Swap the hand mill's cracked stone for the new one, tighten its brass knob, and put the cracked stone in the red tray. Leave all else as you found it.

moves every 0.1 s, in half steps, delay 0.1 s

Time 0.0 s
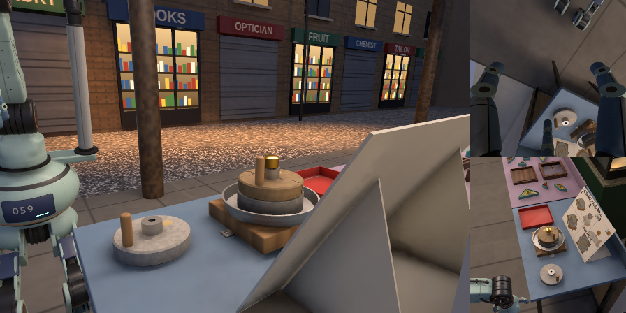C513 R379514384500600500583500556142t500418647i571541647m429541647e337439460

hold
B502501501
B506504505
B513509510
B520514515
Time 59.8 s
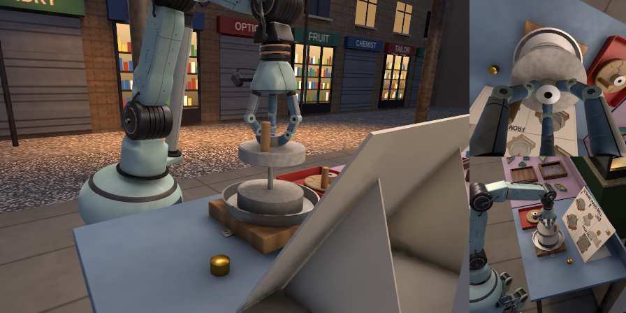C513 R523524395500600500591500542030t500477646i520512646m480511646e462438454

hold
hold
R500496500
R500500500
R500502500
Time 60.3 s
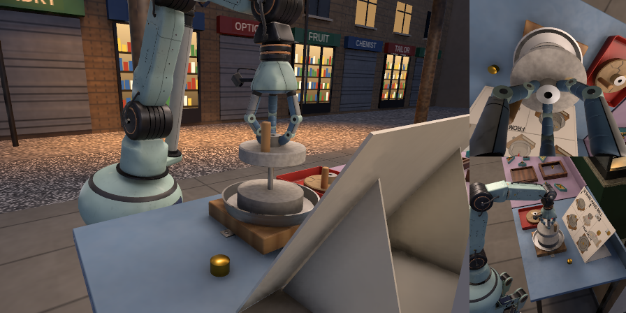C513 R523524395500600500591500542030t500477646i520512646m480511646e462438453

R500504500
R500504500
R498502500
R498502502
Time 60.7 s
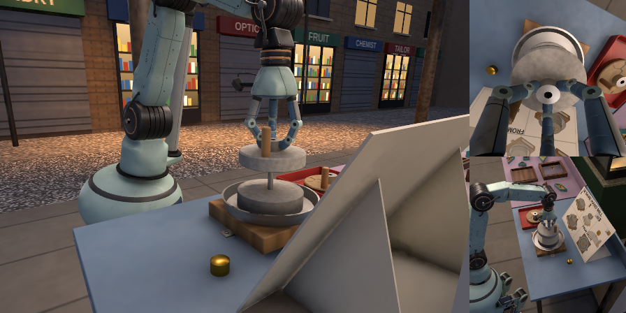C513 R523527394500600500591500542030t500477646i520512646m480511646e463438453

R498502502
R500502500
R500502500
hold
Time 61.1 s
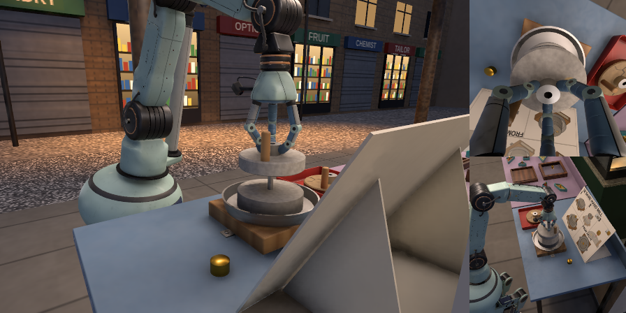C513 R523529395500600500591500542030t500477646i520512646m480511646e463439453

hold
hold
R498502500
R498514500
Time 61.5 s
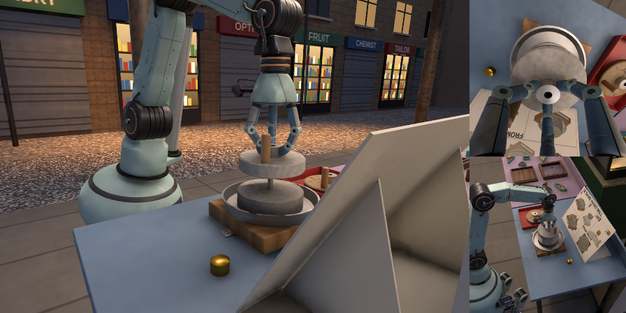C513 R523530395500600500591500542030t500477646i520512646m480511646e463439452

R500528500
R500536500
R500534500
R500526500
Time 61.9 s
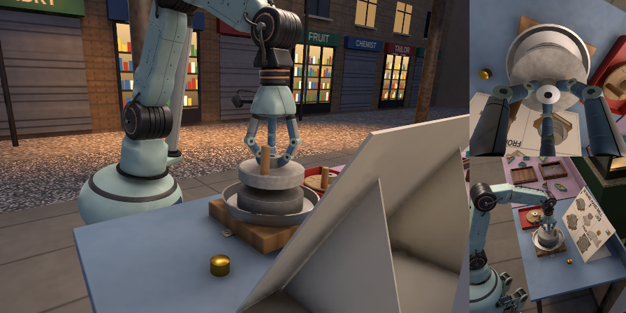C513 R523536395500600500591500542030t500477646i521512646m480511646e465440451

R498512500
R498504500
hold
hold
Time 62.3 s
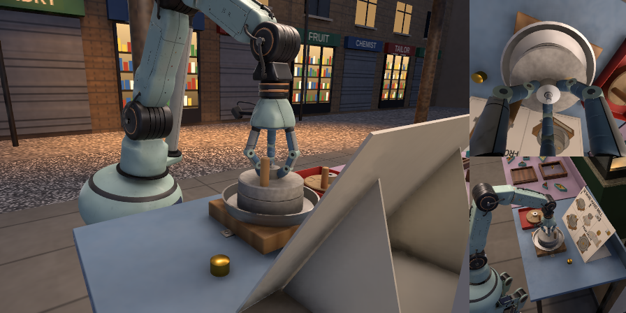C513 R523541395500600500591500542030t500478646i521512646m480511646e466440450

R500500500t500517492i480487489m522487488
Rt500506498i493495497m508495497
R500498500t500499500i501501500m499501500
R500494500t500497500i503502500m497502500
R500478500t500495500i504502500m496502500
R500460500t500488500i510506500m489506500
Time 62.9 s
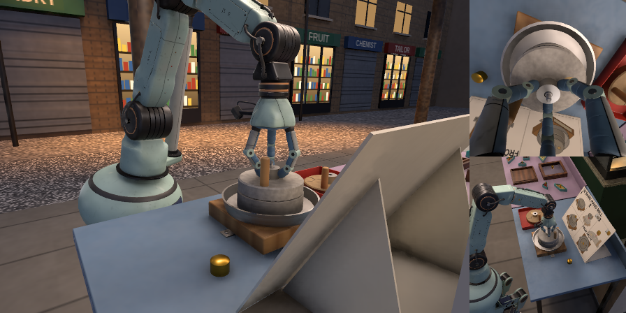C513 R523541395500600500591500542035t500475647i523514646m478512647e466440450

R498442500i509505500m491505500
R495430492500498500500t500493500i506503500
R479440464500490502500
R463460435500482502500
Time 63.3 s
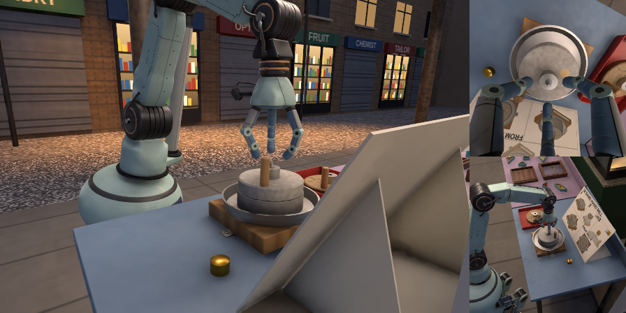C513 R522529394501600500591500542056t500464647i531518646m469517647e463439452

R455482419500472500500
R451494414500466500500
R451512416500464500500
R453528420498462500500
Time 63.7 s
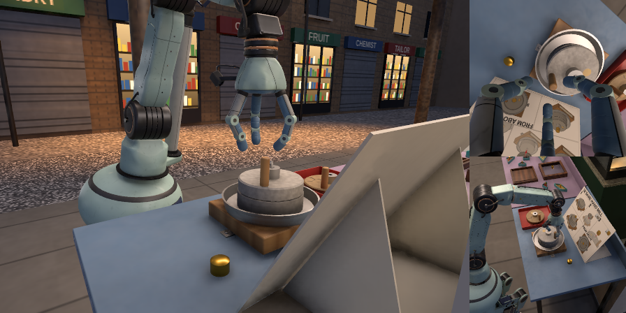C513 R513524378500600500581499559056t500464647i532518646m468518647e464440447

R458546425498462500500
R462560431498464500500
R467570438498464500500
R470578448498462502500
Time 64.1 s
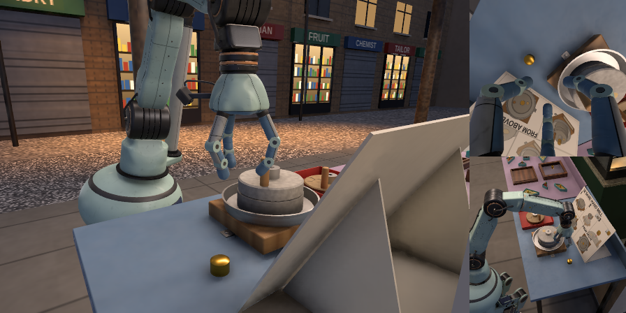C513 R504533361501600501561499579057t500464647i532518646m468518647e466445435

R477574460498462500500
R481568469498464500500
R486552479498470500500
R493536487498478500500
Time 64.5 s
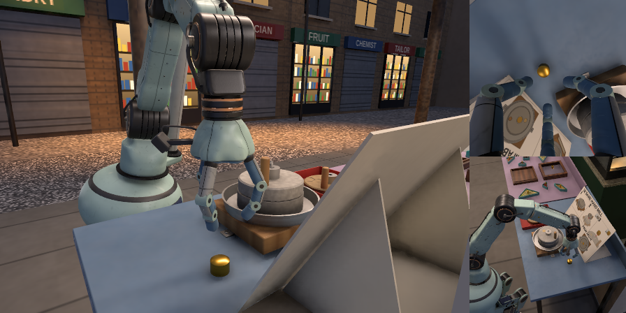C513 R499549352500600501536499593057t500464647i532518646m468518647e467451425

R495518492498488500500
R498506498
hold
R500500500500500500500
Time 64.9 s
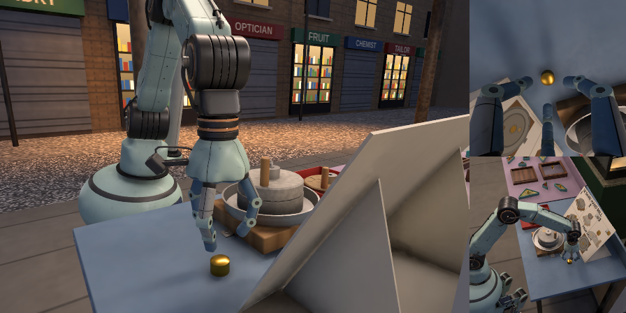C513 R497554350500600500526500597057t500464647i532518646m468518647e468453423

hold
R500502500t500505500i496498500m505498500
R502514500
R502528500t500505500m505498500
R502538500t500505500i496498500m505497500
R500544502t500505500i496498500m504497500
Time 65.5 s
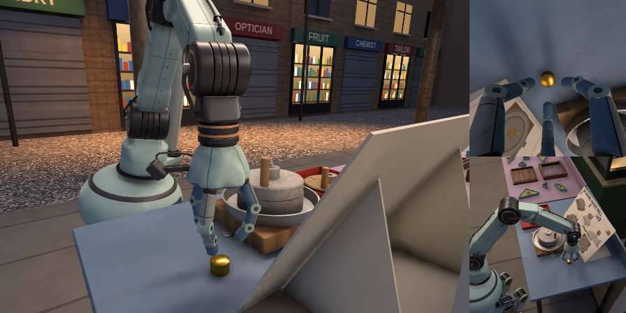C513 R498557350500600500526500597048t500469647i528516646m473516647e468454422

R500542502t500505500m504497500
R500534500t500505500i496498500m505497500
R500520500t500505500i496498500m505497500
R500512500t500505500i497498500m505497500
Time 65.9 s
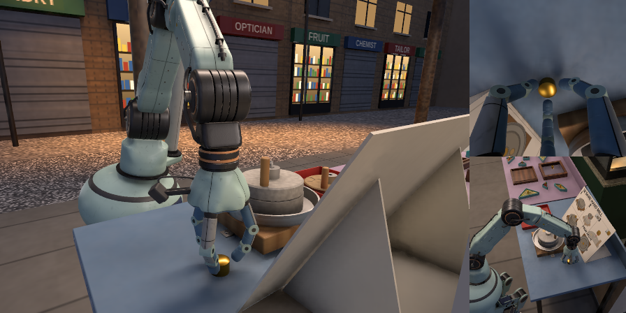C513 R498565350500600500526500597037t500475647i525514646m477513647e470457419

R500506500t500505500i497498500m505497500
Rt500499500i497498501m501500500
Rt500499499i497498500
Ri496498500m500500499
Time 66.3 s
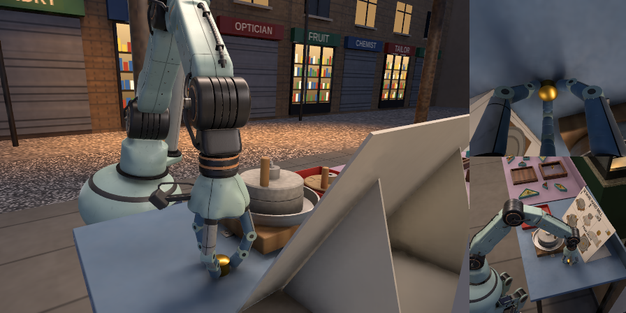C513 R498567350500600500526500597030t500477647i521512647m480512647e470458418

Ri495497500
Rt500505499i494496498m507495497
Rt500509497i489494494m513492494
Rt500512496i486492492m517491492
Rt500509496i489494494m513493494
hold
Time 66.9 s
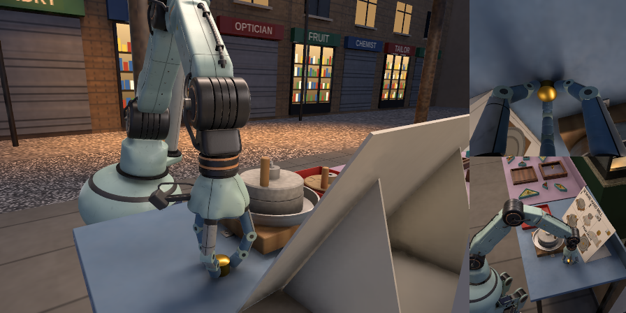C513 R498567350500600500526500597027t500478646i518510646m481510646e470458418

R500492500i490495495
R500478500
R500460500
R500442500
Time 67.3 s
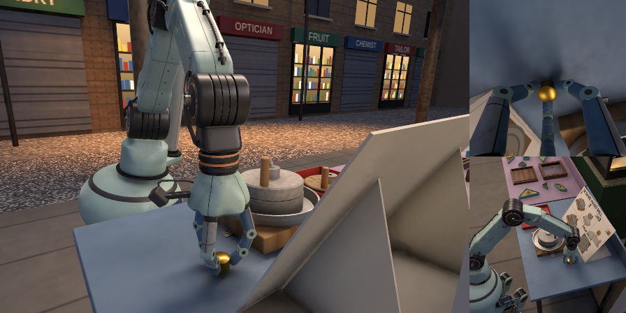C513 R498565350500600500526500597027t500478646i518510646m481511646e470457419

R500424500500496500500t500510496i488494494m514492493
R500412502500488500500t500511495i487493493m516491492
R502404504500480500500t500513495i485492492m517490491
R505402510502472500500
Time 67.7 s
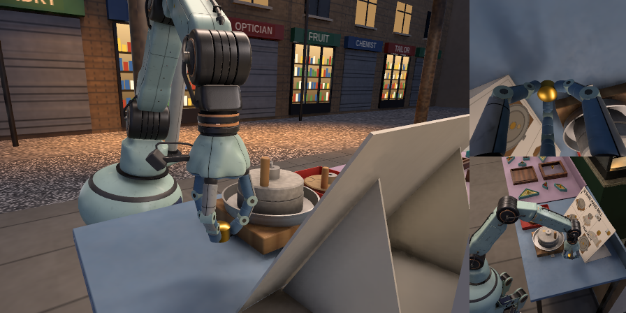C513 R498549350500600500522500598026t500478646i518510646m481511646e467452424

R512406521502468500500i485492493
R521414536500468500500
R531434556500468500500
R540454573500468500500
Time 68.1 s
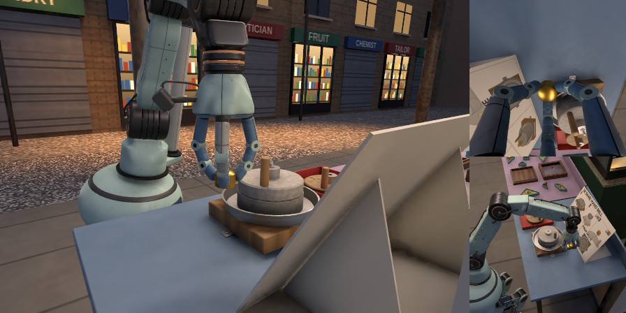C513 R500529355500600500500500600026t500479646i518510646m482511646e465447432

R547476580500468500500
R549490584502468500500
R547498586502468500500
R547500586502468500500
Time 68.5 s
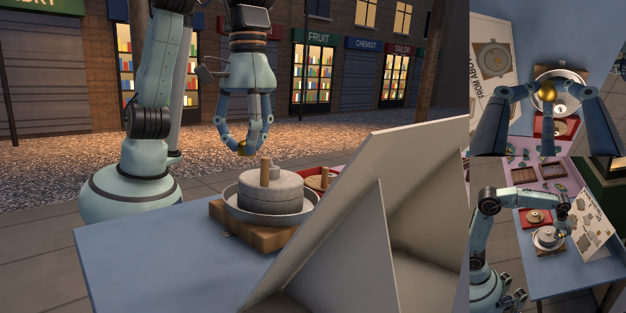C513 R510523372500600500476500597026t500479646i518510646m482511646e464441444

R547502584500468500500
R545508579500470500500
R533520562502472500500
R519534535502476500500
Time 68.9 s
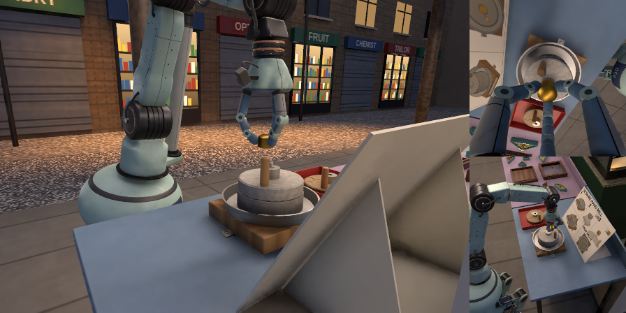C513 R520524390500600499453501588026t500479646i518510646m482511646e462438452

R509536515502484500500
R502526504
R500514500
hold
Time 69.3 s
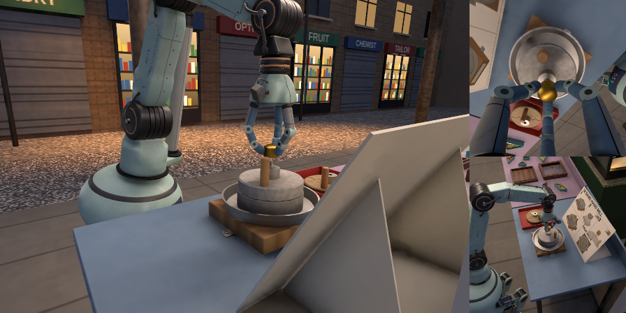C513 R522530395500600500443500582026t500479646i518510646m482511646e464439452

Ri485493493m517490491
hold
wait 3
R500500500
R502504500
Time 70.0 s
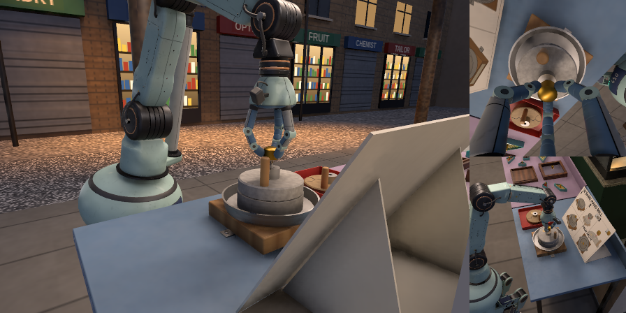C513 R522531395500600500443500582026t500479646i518511646m482511646e464439452

R502508500
R500508500
R500508500
R500508500
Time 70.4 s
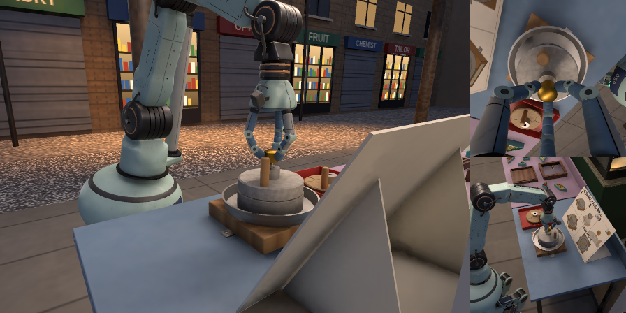C513 R523533395500600500443500582026t500479646i518511646m482511646e464439452

R500508500
R500506500
R498504500
hold
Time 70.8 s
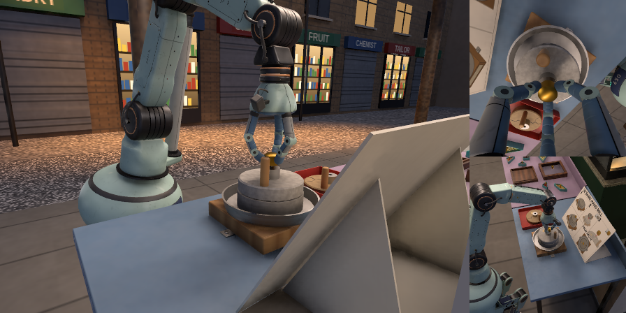C513 R523534395500600500443500582026t500479646i518511646m482511646e465439451

hold
R498500500500516500500t500513494m519489490
R498500500500536500500
R498500500500566500500
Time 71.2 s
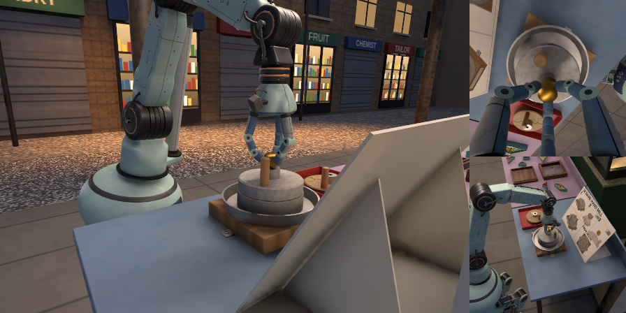C513 R523534395500600500450500586026t500479646i518511646m482511646e465439451

R498500500500594500500
R498500500500610500500
R496500500502612502500
R496500500502610502500
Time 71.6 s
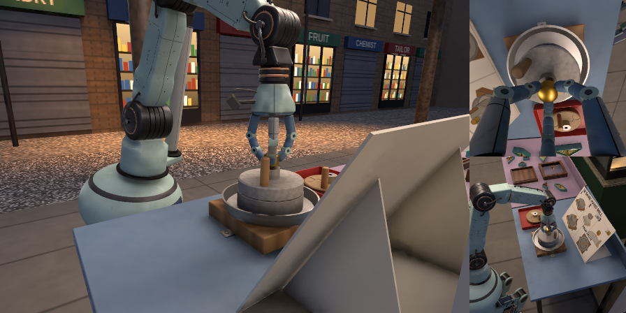C513 R523534395500600500517500598026t500480646i518511646m482512646e464439452

R498500502500610500500
R498500502500610500500
R498500502502608500500
R498500502502610500500
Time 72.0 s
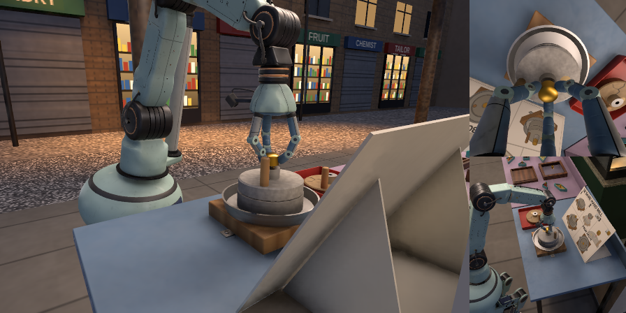C513 R523534395500600500584500555026t500480645i518511646m482512646e464439452

R498500502502612500500
R500500502502612502500
R500500502502610502500
R500500502500608500500i483493492m518487489
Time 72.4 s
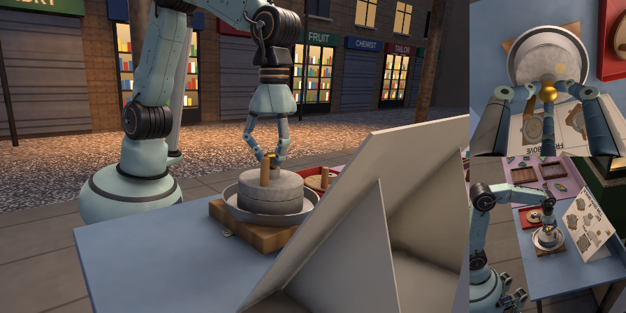C513 R523534395500600500597500475026t500480645i518511646m482512646e464439452

R500500502500610500500
R502500502500610500500
R502500500500610500500
R502500500500610500500
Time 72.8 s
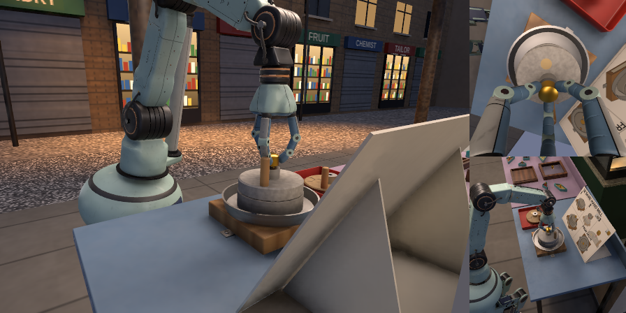C513 R523535395500600500547500412026t500480645i518511646m482512646e465439452

R502500500500610500500
R502500500500610500500
R500500500500608498500
R500500498500610498500
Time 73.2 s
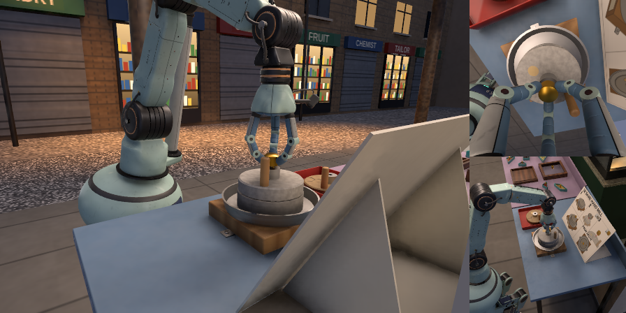C513 R523535395500600500467500406026t500480645i518511646m482512646e465439451

R500500498500608500500
R500500498500608500500
R500500498500610500500
R500500498500610500500
